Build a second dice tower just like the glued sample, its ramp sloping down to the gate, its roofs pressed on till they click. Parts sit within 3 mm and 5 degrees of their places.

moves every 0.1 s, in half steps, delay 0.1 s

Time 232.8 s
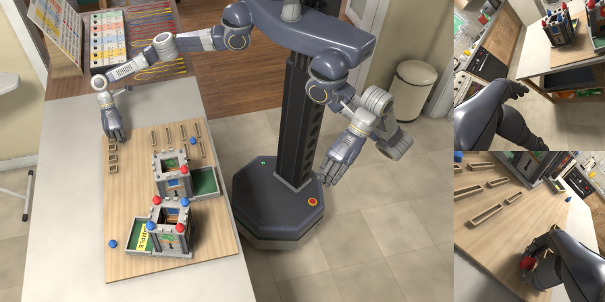C550 R382800525500600500535500406015t515533624i524563625m506562625r490540563l479539557e433734587 L574737430500600500574500567096t515512623i521394624m504394625r487393622l472396602e633750464

Rr500500497l500500498
R502496502
R502486502r500501497l500501498
R504472499500498500500
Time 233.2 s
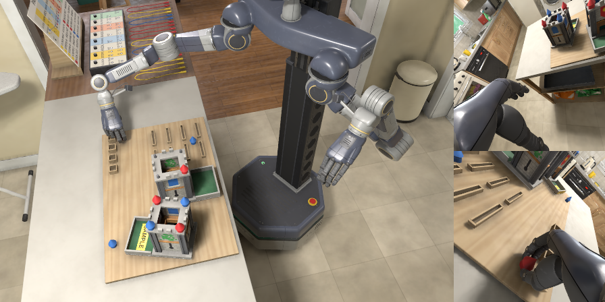C550 R382799525500600500535500406014t514533624i524563625m506561625r491540559l479540554e433734587 L574737430500600500574500567096t515512623i521394624m504394625r487393622l472396602e633750464

R512452490
R522436477500496500500r499501498l500501498
R536430461500492500500
R546432448498490500500e494470499
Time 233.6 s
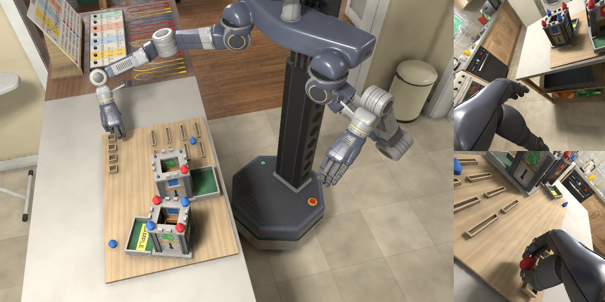C550 R386786520500600500538500408014t514533624i524563625m506561625r490541556l479541551e433729590 L574737430500600500574500567096t515512623i521394624m504394625r487393622l472396602e633750464

R552438439498488498500r500502499l500501499e494468487
R554444437498488498500e493472479
R557448434498488500500e494476475
R557450434498488500500e495480469
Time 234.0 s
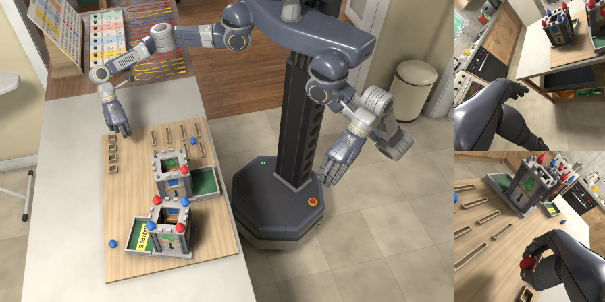C550 R396775508500600499545499411014t514533624i524563625m506561625r490543556l478542551e431722586 L574737430500600500574500567096t515512623i521394624m504394625r487393622l472396602e633750464

R558452434498486498500e496482461
R559452432496486497500e496480457
R559454432496486499500e497480453
R559456432498488500500e500482449
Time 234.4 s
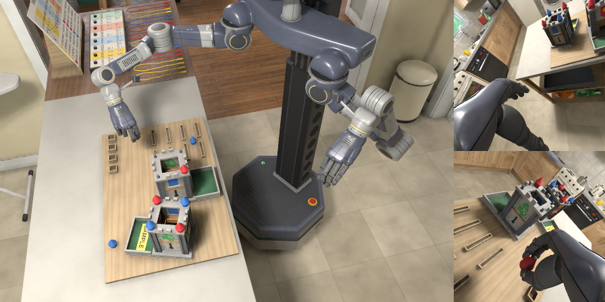C550 R409765492501600498554497416014t514533624i524563625m506561625r490543556l478542550e430718578 L574737430500600500574500567096t515512623i521394624m504394625r487393622l472396602e633750464

R559458432498488498500e501482441
R557458432498486498500e507482438
R554464435498488500500e509482443
R551470443498490500500e510482447
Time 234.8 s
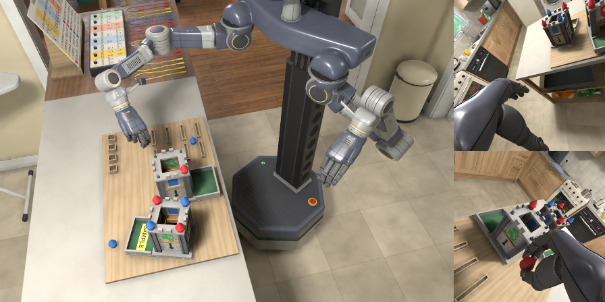C550 R423755475503600497563496422014t514533624i524563625m506561625r490543556l478542550e432713565 L574737430500600500574500567096t515512623i521394624m504394625r487393622l472396602e633750464

R541478454498490500500
R532490464498492500500
R522498477
R512506490498498500500
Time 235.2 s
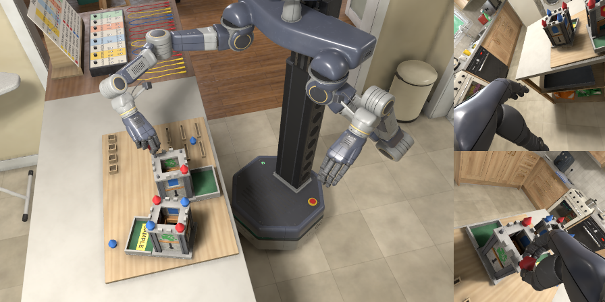C550 R430752467503600496567495426014t514533624i524563625m506561625r490543556l478542550e433712557 L574737430500600500574500567096t515512623i521394624m504394625r487393622l472396602e633750464

hold
hold
hold
hold
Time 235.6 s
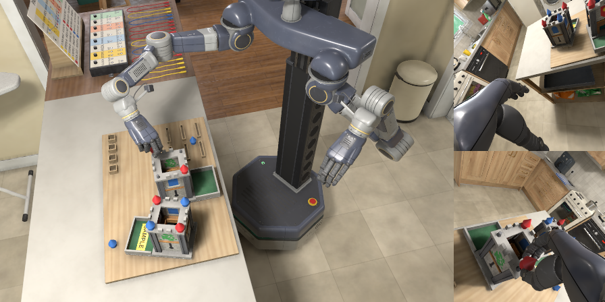C550 R431753466503600496568495427014t514533624i524563625m506561625r490543556l478542550e434713556 L574737430500600500574500567096t515512623i521394624m504394625r487393622l472396602e633750464

R497506504498500500500
R497512504
R497512504498500500500
R497510504
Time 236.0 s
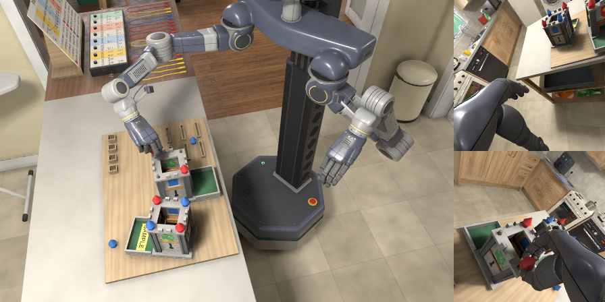C550 R430755466503600495568494427014t514533624i524563625m506561625r490543556l478542550e433714557 L574737430500600500574500567096t515512623i521394624m504394625r487393622l472396602e633750464

R499508504498500500500
R501506504
R501506504i499493498m501496499
R500506502
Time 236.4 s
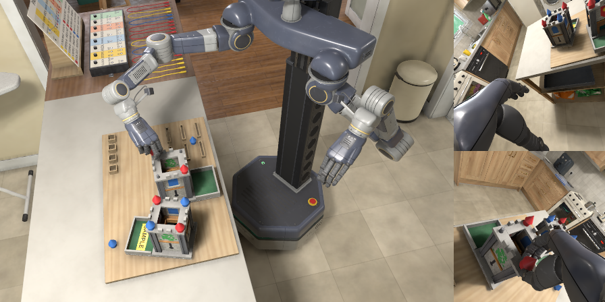C550 R430757466503600494568493427014t514533624i524563625m506561625r490543556l478542550e433716558 L574737430500600500574500567096t515512623i521394624m504394625r487393622l472396602e633750464

hold
R502500502
hold
hold
R502502502498500502500t501511497i498493498
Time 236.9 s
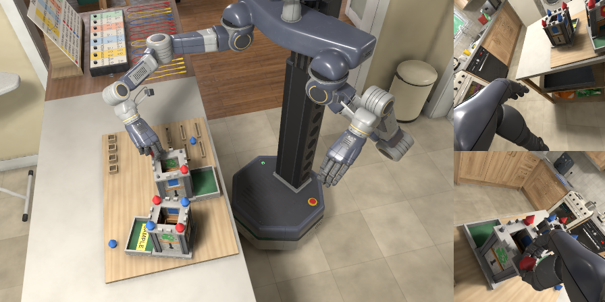C550 R430757466503600494568493427014t514533624i524562625m507561625r490543556l478542550e433716558 L574737430500600500574500567096t515512623i521394624m504394625r487393622l472396602e633750464

R502504502497500504500
R501504504497500504500i498492498
R500504502t501509498i499494499
R500502502t501503499i500498499m500499499
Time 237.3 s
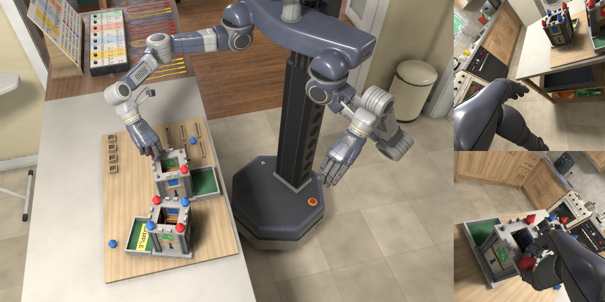C550 R430759466501600492568493427015t514532624i524563626m507561625r490543556l478542550e433717559 L574737430500600500574500567096t515512623i521394624m504394625r487393622l472396602e633750464

Rt500499500i500501500m500501500
Rt500498500i500502500m500502500
Rt500497500i500503500m500503500
Rt500496500i500504500m500505500
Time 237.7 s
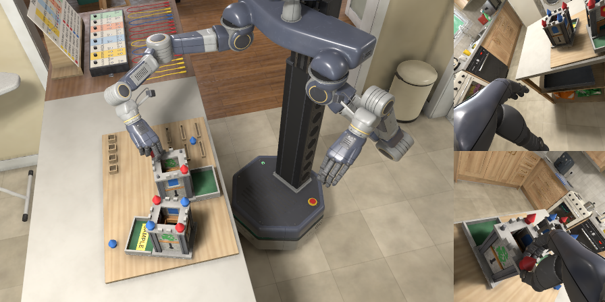C550 R430759466501600492568493427019t514530624i524565625m507563625r490543556l478542550e433717559 L574737430500600500574500567096t515512623i521394624m504394625r487393622l472396602e633750464

Rt500494500i500506500m500507500r500498504l500498504
Rt501495500i500504500l500499503
Rr500498507l501498505
hold
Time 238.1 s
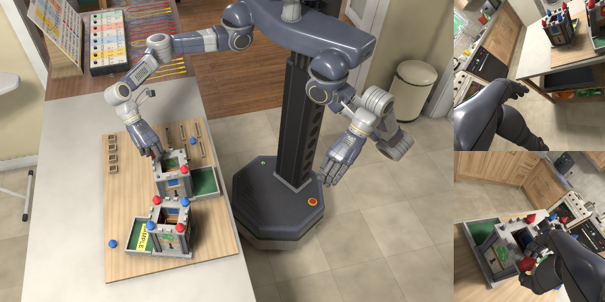C550 R430759466501600492568493427031t515524624i524570625m507570625r490541560l478540554e433717559 L574737430500600500574500567096t515512623i521394624m504394625r487393622l472396602e633750464

Rr500500504l500500502
Rr500500502l500500502
Rr500500502
Rr500500502l500500502
Rl500500502
hold
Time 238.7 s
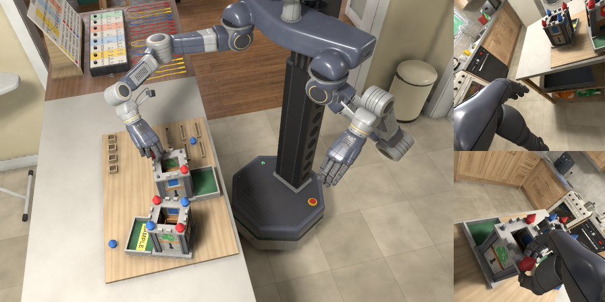C550 R430759466501600492568493427031t515524624i524570625m507570625r490540566l478539559e433717559 L574737430500600500574500567096t515512623i521394624m504394625r487393622l472396602e633750464

R502492502502500500500
R502482502506500501500t500504500i500496500m500496500
R502474502508500501500t500510500i500495500m500495500
R504470503510500503500t500504500i500495500m500495500e507470483
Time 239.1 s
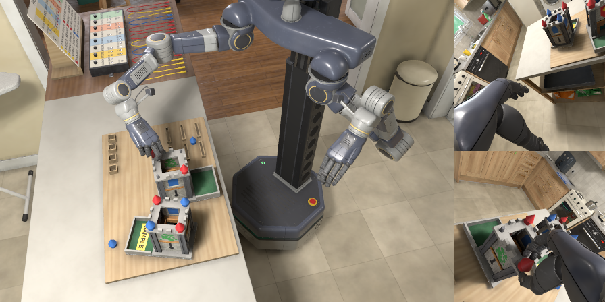C550 R430756466501600496568497427024t515528624i524567625m507567625r490540566l478539559e433714557 L574737430500600500574500567096t515512623i521394624m504394625r487393622l472396602e633750464

R504476503508500503500t500504500i500495500m500495500e505474481
R502484502504500501500t500503500i500495500m500495500e504484486
Rt501508498i499496499m499497499r500500499l501500499
Rt500502500i500498500m500498500r500499500l501500500
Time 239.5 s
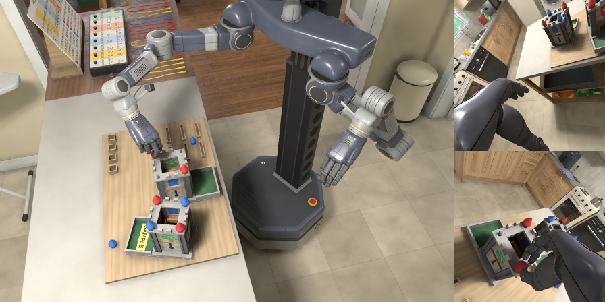C550 R431752466500600500568500427010t516535623i523560625m506561625r490540566l479539559e434710555 L574737430500600500574500567096t515512623i521394624m504394625r487393622l472396602e633750464

R499506504500500500500t500507498i499495499m500496499r500500499
R499512504t501517494i499490497m499491496r500500497l500500498
R502514502t500497501i500501500m500501500r500500501l500500501
R499516504t500495502i501504501m500501501
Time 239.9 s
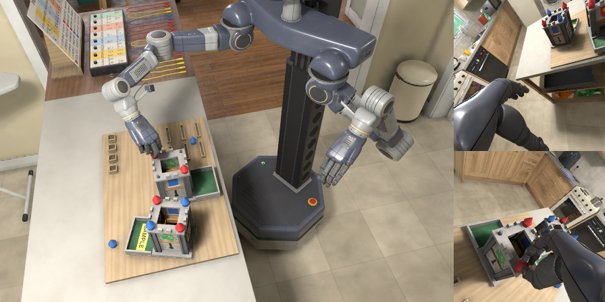C550 R431753466500600500568500427006t515537623i523557624m506560624r490540564l479539558e434711555 L574737430500600500574500567096t515512623i521394624m504394625r487393622l472396602e633750464

R497520504i501505501r500500502
R498520502t500498501
R499518504
R499516504m500498500
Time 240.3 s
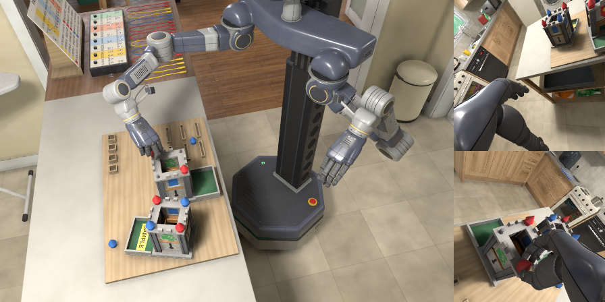C550 R431756466500600499568500427018t515529626i524562625m506562626r490540566l479539560e434712555 L574737430500600500574500567096t515512623i521394624m504394625r487393622l472396602e633750464

R499516504t500504499m500498500
R499518504t500505499i499498501
Rt500506499m500497500
Rt500507498i499498500
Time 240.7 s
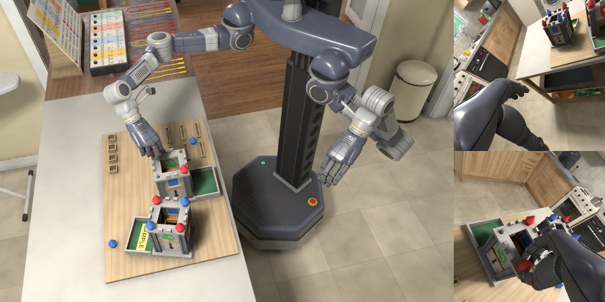C550 R431756466500600499568499427019t515528626i524562627m506561625r490540566l479539560e434713555 L574737430500600500574500567096t515512623i521394624m504394625r487393622l472396602e633750464

Rt500508498i499497499
Rt500509498
R497512506t501506498i499502499m501502500
R497502506t501497498i499512499m501512500
R497486504t501495498i499513499m501514500
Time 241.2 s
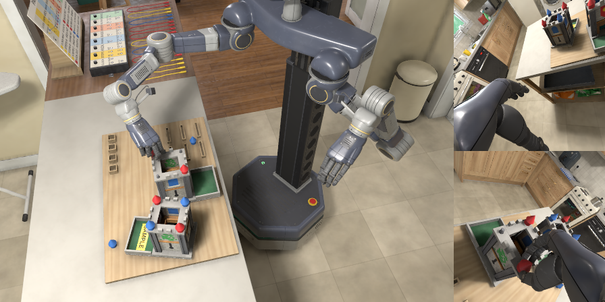C550 R430756466500600500568500427026t515528624i523569625m507568625r490540566l479539560e434713555 L574737430500600500574500567096t515512623i521394624m504394625r487393622l472396602e633750464

R502458502t500493499i500511499m500513500
R503436507t500494501i501502500m499504500e504462499
R508446515500504500500m499499500
R512468526500508500500t500498501m500497500
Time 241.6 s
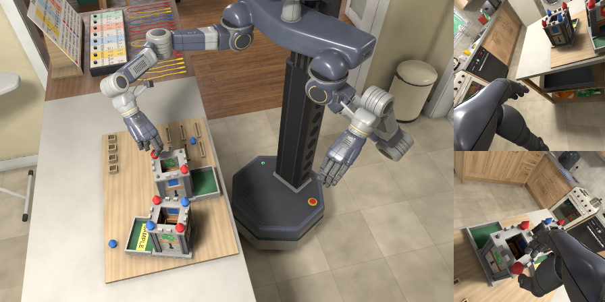C550 R432745467500600500566500425039t515521624i524574625m506575625r490540566l479539560e434707556 L574737430500600500574500567096t515512623i521394624m504394625r487393622l472396602e633750464

R520504543500514500500i500499500m500498500
R527532561500522500500i500499500
R535550574500526500500e486516605
R540556581500528500500e495510611
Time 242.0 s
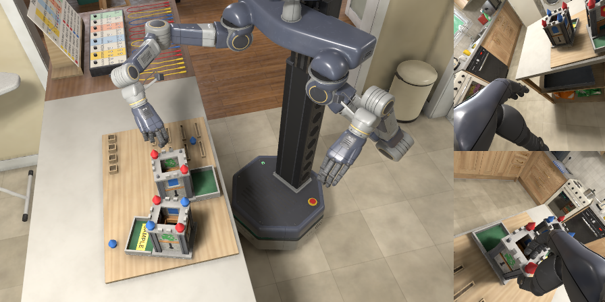C550 R437751479499600500555501416038t515520625i524573625m506574625r490540566l479539560e431708574 L574737430500600500574500567096t515512623i521394624m504394625r487393622l472396602e633750464

R544556583500528498500e504508608
R544556582500528498500e511510601
R544558582500528500500e518504594
R544558582500528500500e525496591
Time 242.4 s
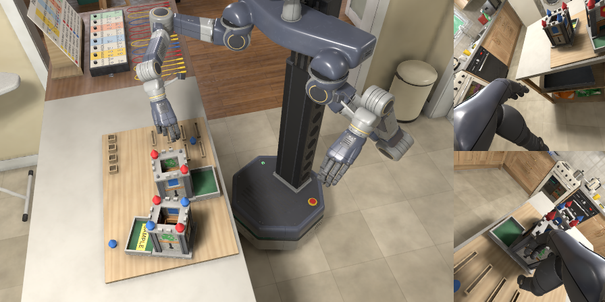C550 R446764496499600500535501406038t515520625i524573625m506574625r490540566l479539560e433709597 L574737430500600500574500567096t515512623i521394624m504394625r487393622l472396602e633750464

R542556581500528500500e530490585
R541556577500528500500e531490573
R537558566500524498500e528496559
R528556553500518498500e521500537
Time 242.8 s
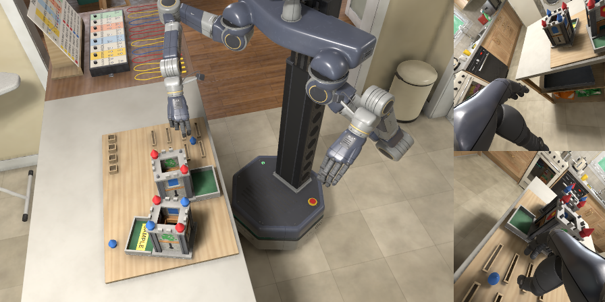C550 R455778514500600500513500401038t515520625i524573625m506574625r490540566l479539560e440708613 L574737430500600500574500567096t515512623i521394624m504394625r487393622l472396602e633750463

R517556533500510500500
R508552515500506500500
R503538507
R501524504
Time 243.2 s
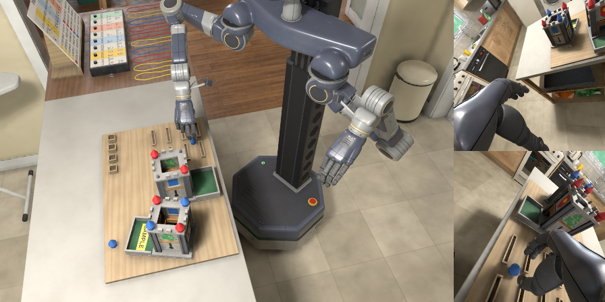C550 R457788517500600500509500400038t515520625i524573625m506574625r490540566l479539560e441712616 L574737430500600500574500567096t515512623i521394624m504394625r487393622l472396602e633750463

hold
R502502502
hold
hold
R500512500
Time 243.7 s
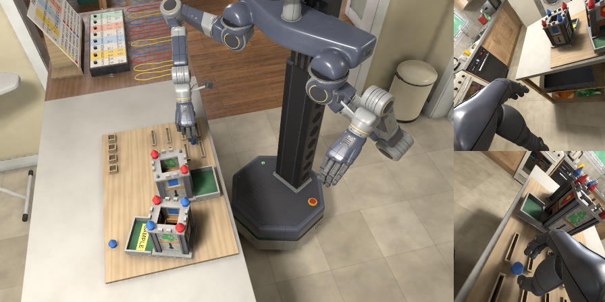C550 R457789517500600500509500400038t515520625i524573625m506574625r490540566l479539560e441713616 L574737430500600500574500567096t515512623i521394624m504394625r487393622l472396602e633750464

R500526500
R502536502
R502540502e497524495
R502534500e495518491
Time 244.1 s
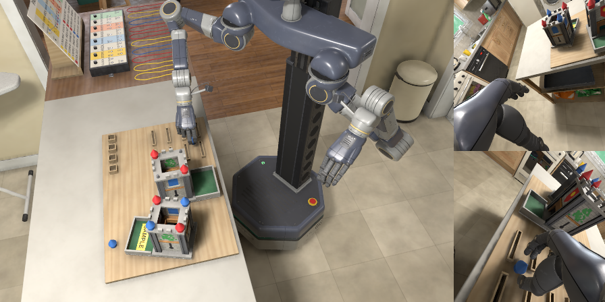C550 R457795517500600500509500400038t515520625i524573625m506574625r490540566l479539560e440718615 L574737430500600500574500567096t515512623i521394624m504394625r487393622l472396602e633750464

R500522500e498516498
Re500506502
hold
R502500502
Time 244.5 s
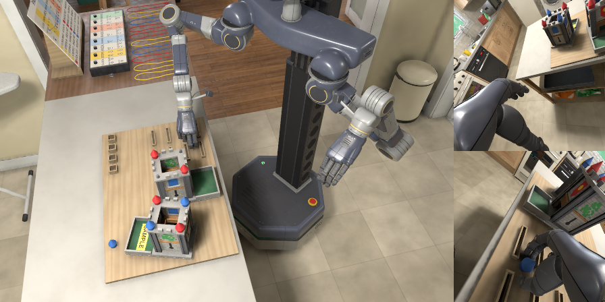C550 R457800517500600500509500400038t515520625i524573625m506574625r490540566l479539560e440720614 L574737430500600500574500567096t515512623i521394624m504394625r487393622l472396602e633750463

Rt500504500i500496500m500496500
Rt500505500m500495500
Rt500505500i500496500m500495500
Rt500505500i500496500m500495500
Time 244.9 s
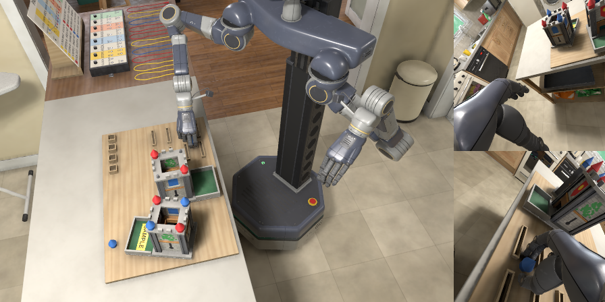C550 R457800517500600500509500400029t515525625i524569625m506569625r490540566l479539560e440720614 L574737430500600500574500567096t515512623i521394624m504394625r487393622l472396602e633750463

Rt500505500i500496500m500495500
Rt500505500i500496500m500495500
Rt500504500i500496500m500495500
Rt500504500i500496500m500495500
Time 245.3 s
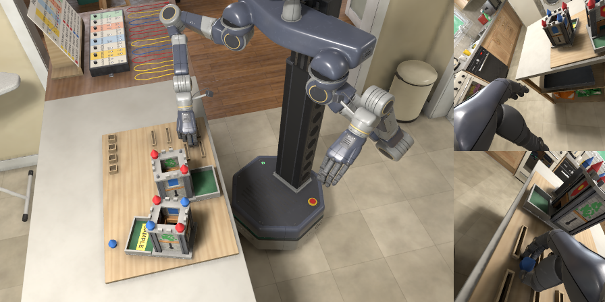C550 R457800517500600500509500400018t515530625i524564625m506563626r490540566l479539560e440720614 L574737430500600500574500567096t515512623i521394624m504394625r487393622l472396602e633750463

Rt499500500i500495500m500499500
Ri500495500
Rt500507498i499499499m500496498r500500499l500500499
Rt502514496i499498498m500494497r500500497l500500497
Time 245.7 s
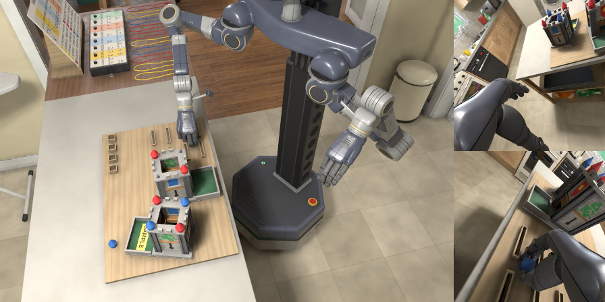C550 R457800517500600500509500400017t515529625i524561626m506562626r490540566l479539560e440720614 L574737430500600500574500567096t515512623i521394624m504394625r487393622l472396602e633750463

Rt502511497i499499499m500495498
Rt501510497i499496499r500500497l501500497
Rt500510497m500494498r500500497
Ri499495499r500500497l501501498
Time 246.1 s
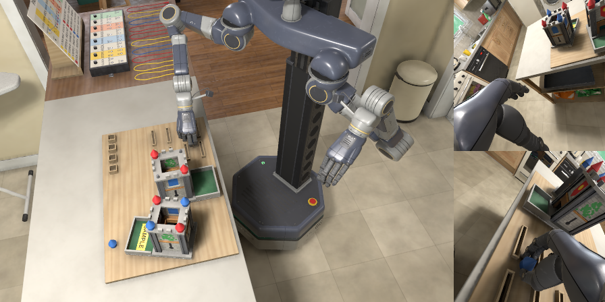C550 R457800517500600500509500400015t516532624i523562625m507562625r490540562l479540556e440720614 L574737430500600500574500567096t515512623i521394624m504394625r487393622l472396602e633750463

Rm499493498r500500497l500500498
R502496502t500511497r500500497l500500498
R500486502l500500498
R500472500r500501498l500501498
